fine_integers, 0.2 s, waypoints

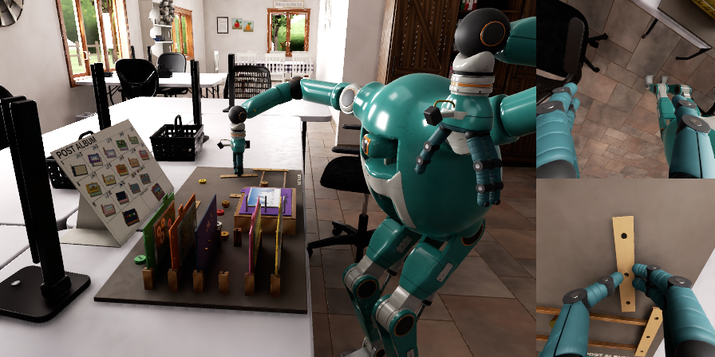R 439 -485 770, 0 1 -100, -21 -98 -1, 12, tips 0 -12 144, 12 17 146, -12 17 146. L 319 424 1053, 0 0 -100, 0 -100 0, 126, tips 0 75 145, 12 -74 147, -12 -74 147. Base. Camera 826 863 1275, -33 -87 -35, -94 35 1
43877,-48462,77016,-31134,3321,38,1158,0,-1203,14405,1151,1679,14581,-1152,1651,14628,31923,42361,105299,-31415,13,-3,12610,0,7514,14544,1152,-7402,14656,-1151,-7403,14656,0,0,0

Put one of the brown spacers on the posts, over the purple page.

43877,-48462,77115,-31127,3323,45,719,0,-1034,14353,1152,1379,14481,-1152,1300,14546,31940,42352,105302,-31415,14,-2,12610,0,7514,14545,1151,-7402,14656,-1152,-7403,14656,0,0,0
